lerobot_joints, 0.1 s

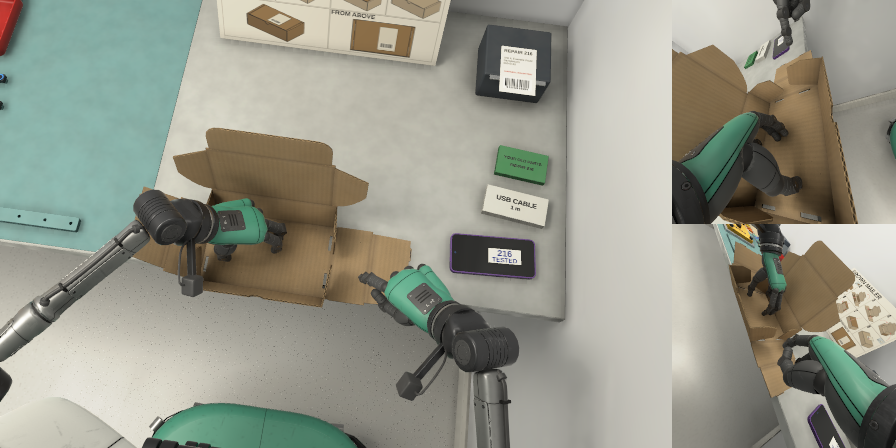R joints -14 31 9 126 58 -70 -34, 377 -224 877, 10 9 -99, 70 70 13, 0, tips 32 78 94, 29 109 121, 5 40 64, -10 37 59, -22 38 54. L joints 29 26 -43 96 52 -63 -26, 451 22 817, 0 -1 -100, -42 91 -1, 66, tips 15 -5 124, 24 -86 125, 6 -86 125, -10 -41 64, -21 -39 58. Torso joints 307. Base. Camera 148 -140 1829, 34 2 -94, 14 -99 3
{"right_j1.pos": -14.0, "right_j2.pos": 30.6, "right_j3.pos": 8.7, "right_j4.pos": 125.9, "right_j5.pos": 57.6, "right_j6.pos": -69.6, "right_j7.pos": -34.4, "right_grip.pos": 0, "right_thumb_x.pos": 32.4, "right_thumb_y.pos": 78.3, "right_thumb_z.pos": 94.4, "right_index_x.pos": 28.8, "right_index_y.pos": 109.3, "right_index_z.pos": 121.4, "right_middle_x.pos": 5.5, "right_middle_y.pos": 40.1, "right_middle_z.pos": 64.2, "right_ring_x.pos": -9.6, "right_ring_y.pos": 37.5, "right_ring_z.pos": 58.8, "right_little_x.pos": -22.1, "right_little_y.pos": 37.7, "right_little_z.pos": 54.2, "left_j1.pos": 29.5, "left_j2.pos": 25.7, "left_j3.pos": -43.4, "left_j4.pos": 95.6, "left_j5.pos": 52.0, "left_j6.pos": -63.4, "left_j7.pos": -26.5, "left_grip.pos": 68, "left_thumb_x.pos": 14.8, "left_thumb_y.pos": -5.1, "left_thumb_z.pos": 124.0, "left_index_x.pos": 24.0, "left_index_y.pos": -85.9, "left_index_z.pos": 125.3, "left_middle_x.pos": 6.5, "left_middle_y.pos": -85.5, "left_middle_z.pos": 124.5, "left_ring_x.pos": -9.8, "left_ring_y.pos": -40.8, "left_ring_z.pos": 64.4, "left_little_x.pos": -21.3, "left_little_y.pos": -39.2, "left_little_z.pos": 58.3, "t1.pos": 306.7, "forward.pos": 0.0, "left.pos": 0.0, "turn_left.pos": 0.0}

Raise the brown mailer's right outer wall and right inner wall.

{"right_j1.pos": -24.9, "right_j2.pos": 26.8, "right_j3.pos": 12.5, "right_j4.pos": 128.6, "right_j5.pos": 59.1, "right_j6.pos": -61.8, "right_j7.pos": -39.8, "right_grip.pos": 0, "right_thumb_x.pos": 32.4, "right_thumb_y.pos": 78.0, "right_thumb_z.pos": 95.2, "right_index_x.pos": 28.8, "right_index_y.pos": 109.4, "right_index_z.pos": 121.4, "right_middle_x.pos": 5.4, "right_middle_y.pos": 40.1, "right_middle_z.pos": 64.1, "right_ring_x.pos": -9.7, "right_ring_y.pos": 37.7, "right_ring_z.pos": 59.1, "right_little_x.pos": -22.1, "right_little_y.pos": 37.7, "right_little_z.pos": 54.5, "left_j1.pos": 29.1, "left_j2.pos": 25.4, "left_j3.pos": -44.0, "left_j4.pos": 94.1, "left_j5.pos": 51.6, "left_j6.pos": -62.6, "left_j7.pos": -27.3, "left_grip.pos": 68, "left_thumb_x.pos": 14.8, "left_thumb_y.pos": -7.3, "left_thumb_z.pos": 124.5, "left_index_x.pos": 23.9, "left_index_y.pos": -86.7, "left_index_z.pos": 124.8, "left_middle_x.pos": 6.5, "left_middle_y.pos": -87.0, "left_middle_z.pos": 124.9, "left_ring_x.pos": -9.8, "left_ring_y.pos": -40.9, "left_ring_z.pos": 64.4, "left_little_x.pos": -21.1, "left_little_y.pos": -39.2, "left_little_z.pos": 58.4, "t1.pos": 306.3, "forward.pos": -0.1, "left.pos": 0.0, "turn_left.pos": 0.0}
